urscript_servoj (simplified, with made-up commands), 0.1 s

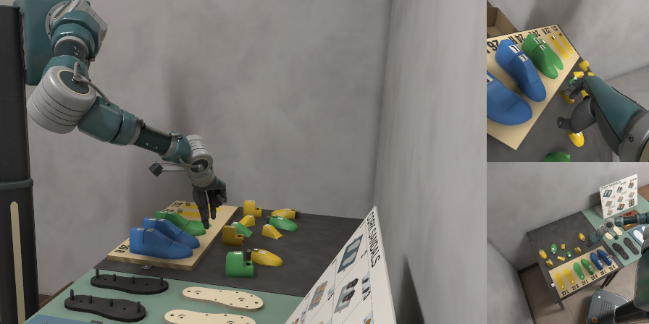R joints -43 57 13 108 88 -38 -70, 322 -347 102, 16 -7 -98, 59 80 4, 49, tips 15 15 124, 24 79 125, 6 79 125, -10 40 66, -22 39 59. Torso joints 814. Base. Camera -245 -1389 511, 53 82 -21, 85 -53 4
servoj([-0.7459, 0.9889, 0.2201, 1.8832, 1.5401, -0.6556, -1.2192])
rq_move(124)
set_thumb([0.015, 0.015, 0.124])
set_index([0.024, 0.079, 0.125])
set_middle([0.006, 0.079, 0.125])
set_ring([-0.010, 0.040, 0.066])
set_little([-0.022, 0.039, 0.059])
set_torso([0.814])
set_base([0.000, 0.000, 0.0000])

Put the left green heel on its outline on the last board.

servoj([-0.5862, 1.0674, 0.1861, 1.6253, 1.8085, -0.9170, -1.4307])
set_little([-0.021, 0.039, 0.060])
set_base([0.000, 0.000, 0.0002])
